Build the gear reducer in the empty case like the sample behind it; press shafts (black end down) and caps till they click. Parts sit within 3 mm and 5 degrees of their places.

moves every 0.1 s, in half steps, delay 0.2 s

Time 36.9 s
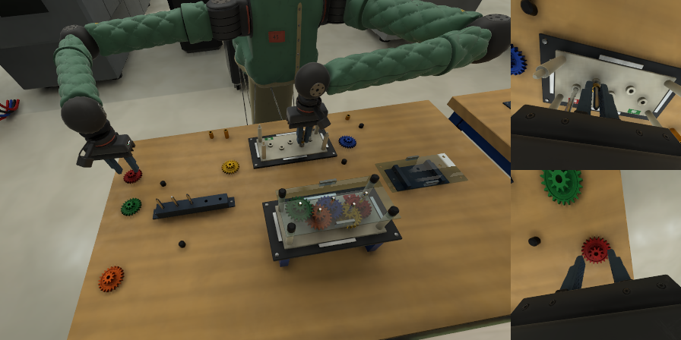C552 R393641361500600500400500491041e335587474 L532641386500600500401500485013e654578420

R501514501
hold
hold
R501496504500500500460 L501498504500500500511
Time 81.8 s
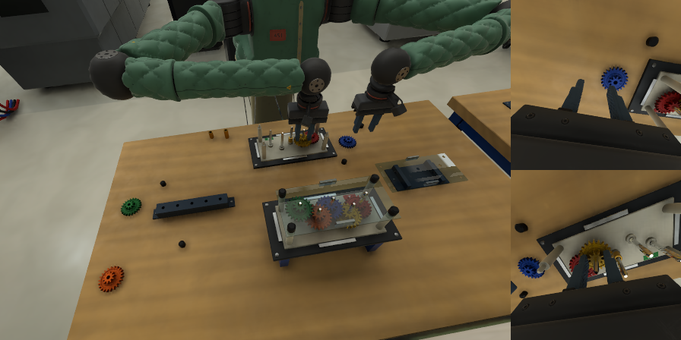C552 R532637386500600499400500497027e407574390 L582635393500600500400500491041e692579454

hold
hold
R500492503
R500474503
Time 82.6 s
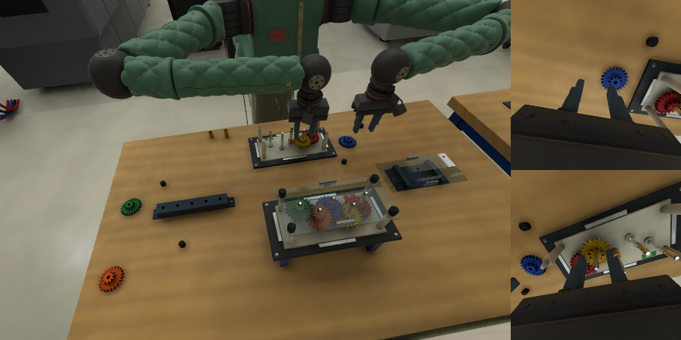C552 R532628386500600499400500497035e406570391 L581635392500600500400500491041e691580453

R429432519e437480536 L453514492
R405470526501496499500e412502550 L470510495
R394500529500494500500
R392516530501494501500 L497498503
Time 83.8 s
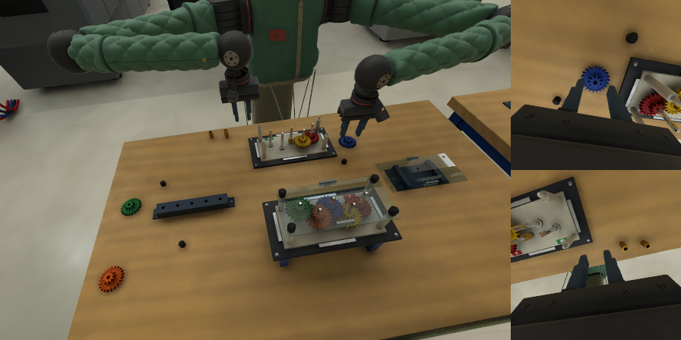C552 R476626400501600500401501486028e355576434 L572638391500600500400500491041e685581446

R463538511500498500500
R486522506
hold
hold
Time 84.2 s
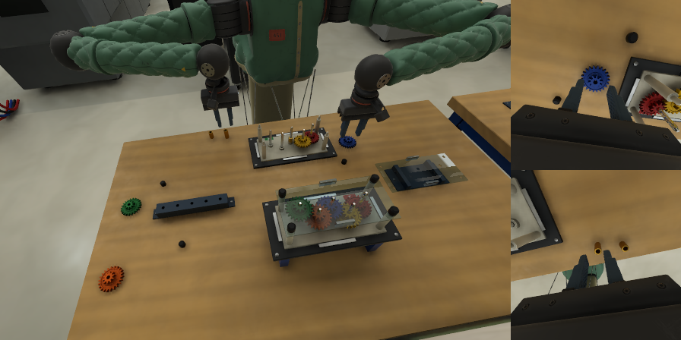C552 R466634403501600500401501485028e348581444 L572638391500600500400500491041e685581446

R500496503
hold
hold
R503496503
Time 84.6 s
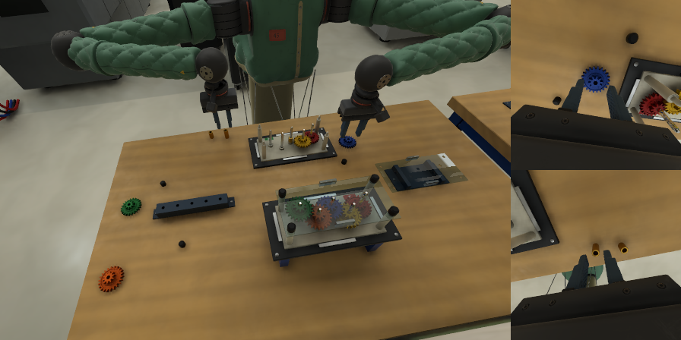C552 R466634403500600500401500485028e347581445 L572638391500600500400500491041e685581446

hold
R503494503
hold
hold
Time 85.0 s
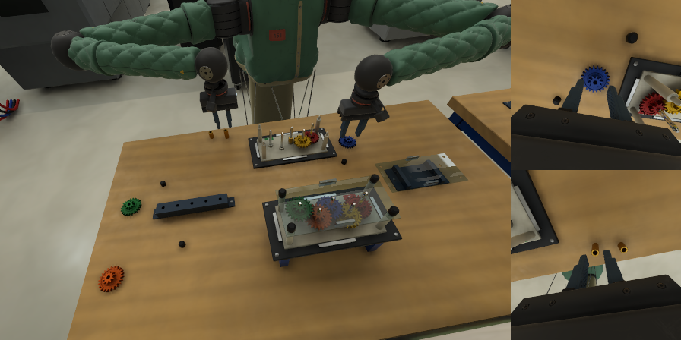C552 R466634403500600500401500485028e347581445 L572638391500600500400500491041e685581446

hold
R503516503
R503534503
R501542501
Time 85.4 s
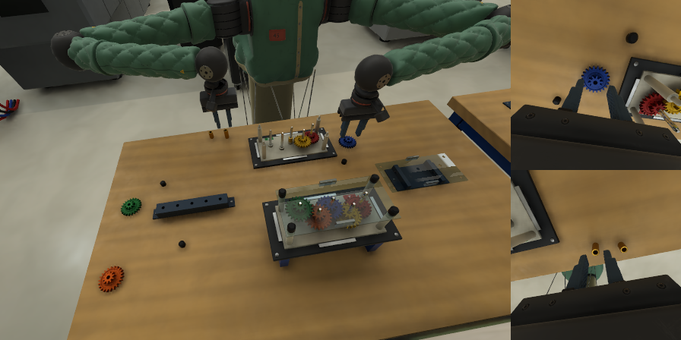C552 R467636403500600500401500485028e347581444 L572638391500600500400500491041e685581446

R501534501
R501520501
hold
hold
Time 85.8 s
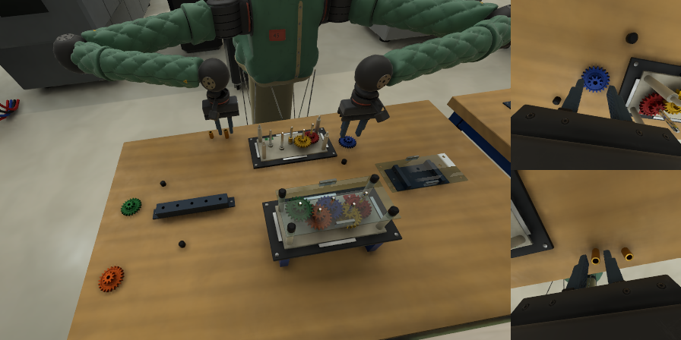C552 R467642403500600500401500485028e348583444 L572638391500600500400500491041e685581446

R503496503499500501472
hold
R501496501500500500500
hold
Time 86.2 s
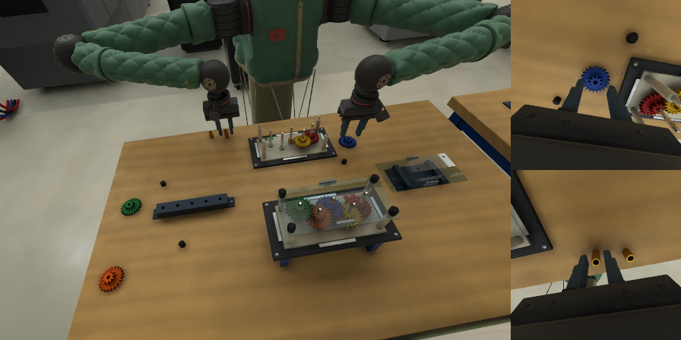C552 R467642403500600499401500485013e348583444 L572638391500600500400500491041e685581446

R500492503
R503474503
R508450500e509480486
R528426492e524470462
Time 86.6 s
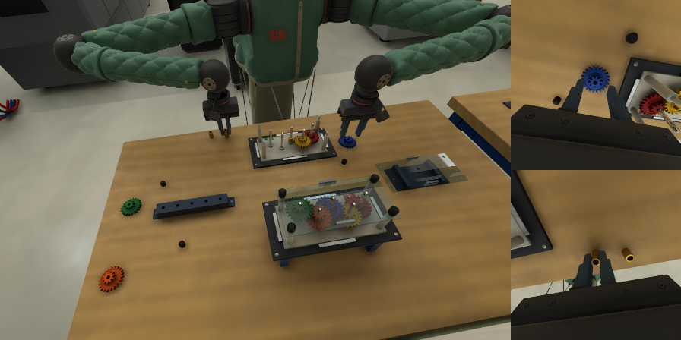C552 R467640403500600500401500485013e348583444 L572638391500600500400500491041e685581446

R550412482e540464438
R572418474
R587430468
R595444466
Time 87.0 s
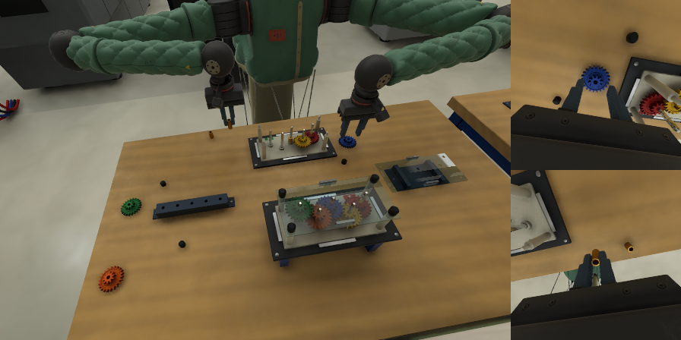C552 R475625399500600500401500485013e355576434 L572638391500600500400500491041e685581446

R598454463
R601466463e593470409
R598478466
R571498475
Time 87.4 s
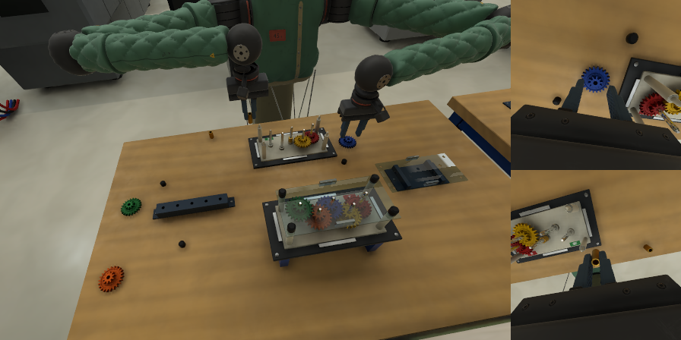C552 R497615390500600500401500485013e372569415 L572638391500600500400500491041e685581446

R545518486
R517516495
R504506501
R500498503
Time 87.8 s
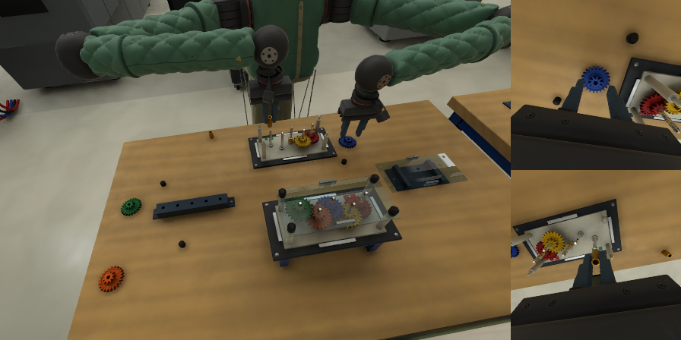C552 R506618387500600500401500485013e381568407 L572638391500600500400500491041e685581446

hold
R501498501
R501508501
R500518503
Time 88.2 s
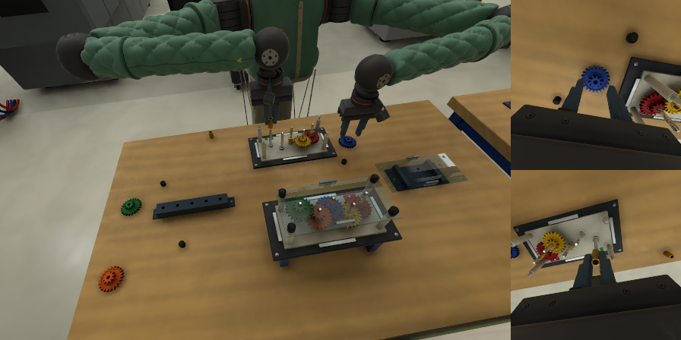C552 R506618387500600500401500485013e382569407 L572638391500600500400500491041e685581446

R500528503
R501538504
R503554503
R501564501e504530493
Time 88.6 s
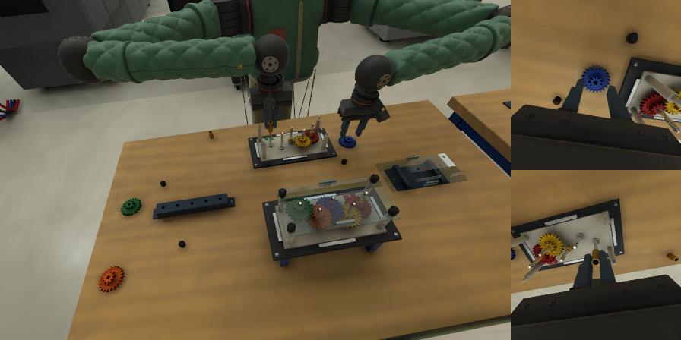C552 R506625387500600500401500485013e381572406 L572638391500600500400500491041e685581446

R501556501
R500540503
R500520503
R500504503500500500511
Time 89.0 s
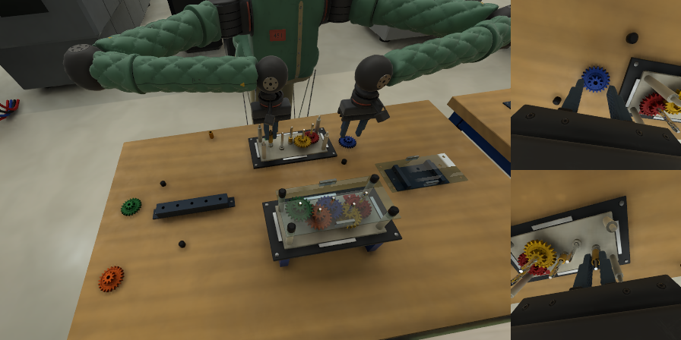C552 R506636387500600500401500485013e381577406 L572638391500600500400500491041e685581446

hold
R501498501
hold
R501494501
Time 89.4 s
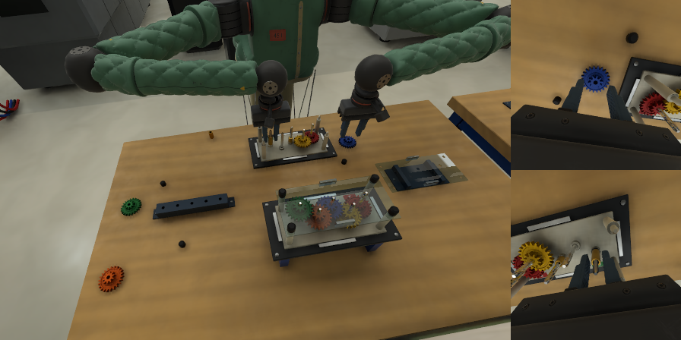C552 R506637387500600500401500485024e381577406 L572638391500600500400500491041e685581446

R500474503
R500448503
R500418503
R491404506500500500504e500462506
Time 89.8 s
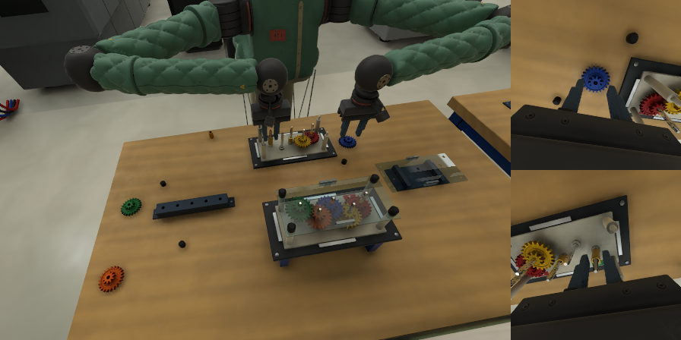C552 R506630387500600500401500485024e381575406 L572638391500600500400500491041e685581446

R462428515e471470528
R428460526
R404496533
R395514533
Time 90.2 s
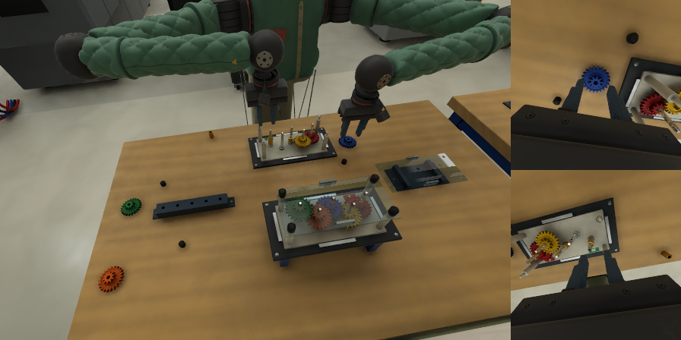C552 R498618390500600500401500485028e374569413 L572638391500600500400500491041e685581446

R395524533
R396524534
R399524534
R401526533e430526603
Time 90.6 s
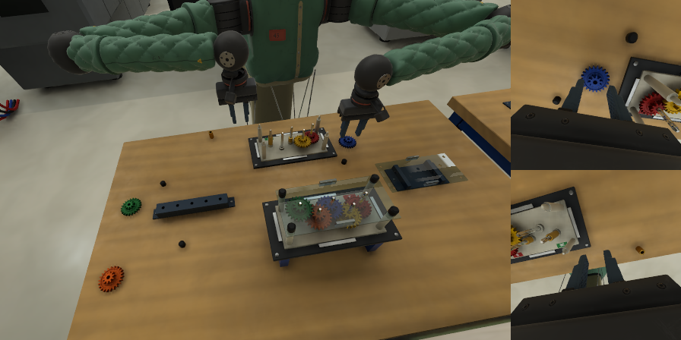C552 R474623397501600500401501485028e356576432 L572638391500600500400500491041e685581446

R405536532e438522603
R415542530
R439544521
R469538511
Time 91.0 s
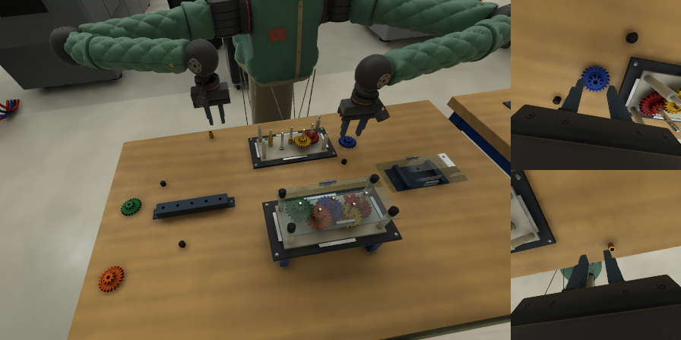C552 R457630402500600500401500485028e342581455 L572638391500600500400500491041e685581446

R490522504499500501500
hold
hold
hold
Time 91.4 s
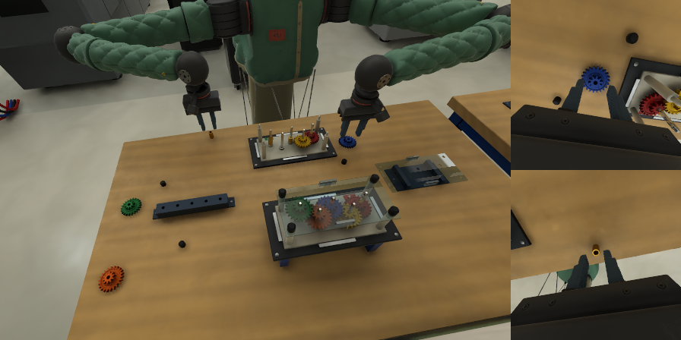C552 R452636404500600500401500485028e340583460 L572638391500600500400500491041e685581446

R501512501
R501530501
R501538501
R501532501
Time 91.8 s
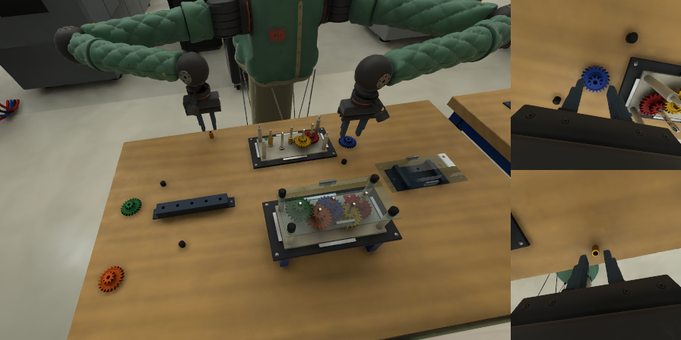C552 R452639404500600500401500485028e340583460 L572638391500600500400500491041e685581446

R501516501
hold
R503498503
R503498503500500500472
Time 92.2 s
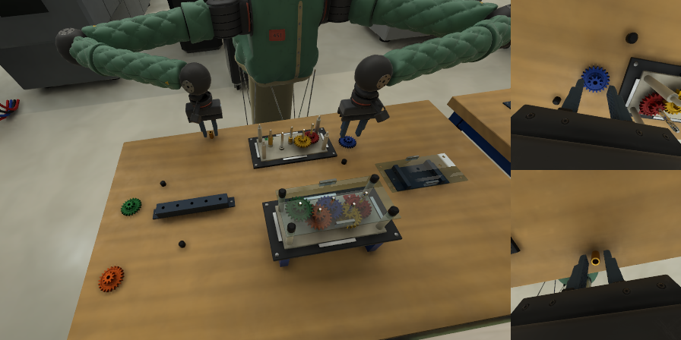C552 R452644403500600500401500485028e340585460 L572638391500600500400500491041e685581446

hold
hold
hold
R501492501
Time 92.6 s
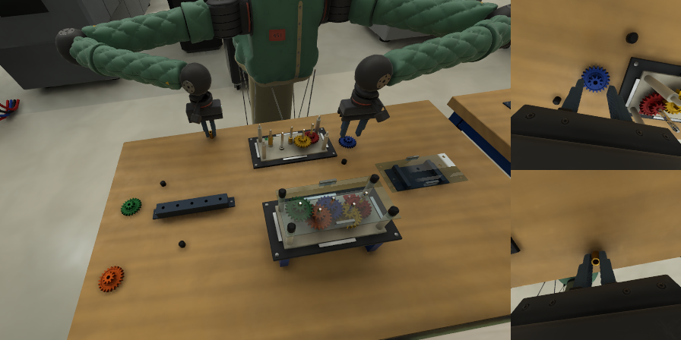C552 R452644403500600500401500485013e340585460 L572638391500600500400500491041e685581446

R503474503
R508452500
R533434493
R560424484
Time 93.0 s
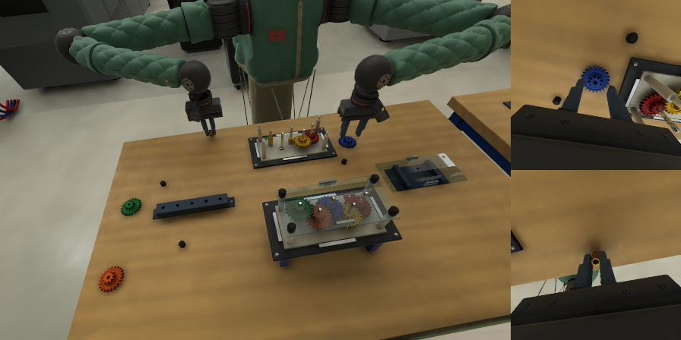C552 R453638403500600500401500485013e340584459 L572638391500600500400500491041e685581446

R582430475e556466394
R594442473e566466388
R598454471e575468388
R599460473e579472392
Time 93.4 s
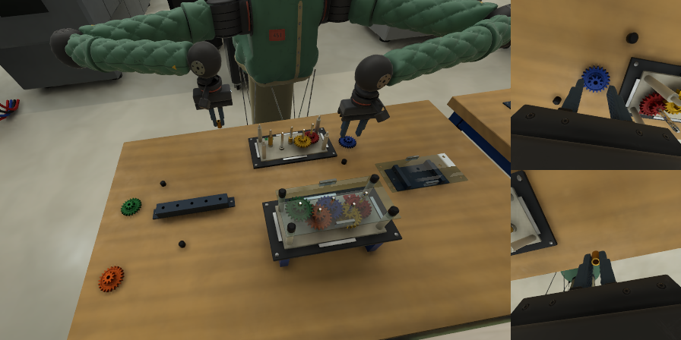C552 R470625398500600500401500485013e350578441 L572638391500600500400500491041e685581446

R601464471e586470396
R605468470
R605474470
R605476470
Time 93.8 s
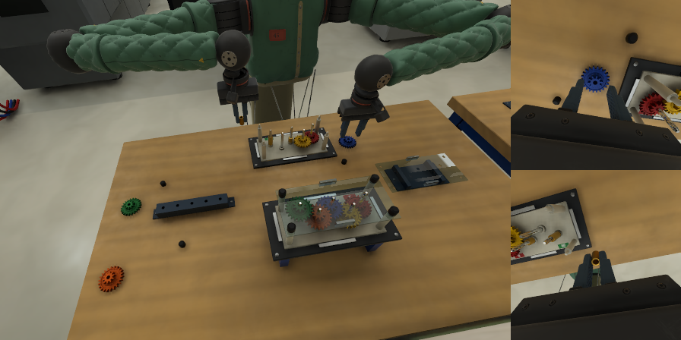C552 R488619392500600500401500485013e366571420 L572638391500600500400500491041e685581446

R605486470
R598494471e593486429
R575508480e571496447
R545518489
